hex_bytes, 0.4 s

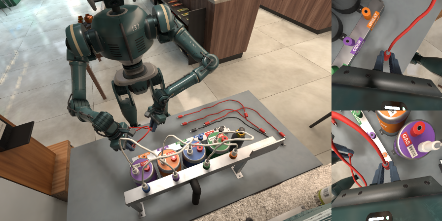R -227 672 360, 26 96 0, -2 0 -100, 16. L -157 775 522, -37 89 -28, -62 0 79, 16. Base. Camera 868, -8 76 64, 99 10 0

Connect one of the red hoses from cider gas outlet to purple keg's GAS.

9E297772A5D1AFBD08FF58A55697CB9D9BA35A8FFF800800800
